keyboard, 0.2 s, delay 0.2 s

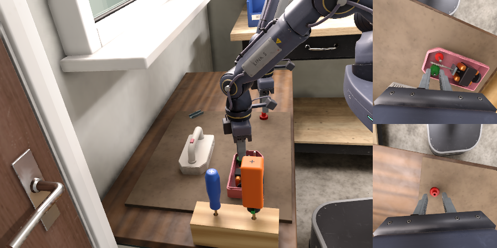R 200 563 1012, 0 100 0, 0 0 -100, 36. L 82 561 753, 0 100 0, 0 0 -100, 21. Camera 625, -7 51 86, 99 14 0

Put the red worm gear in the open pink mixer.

R> f6 w1 L> r11 z4
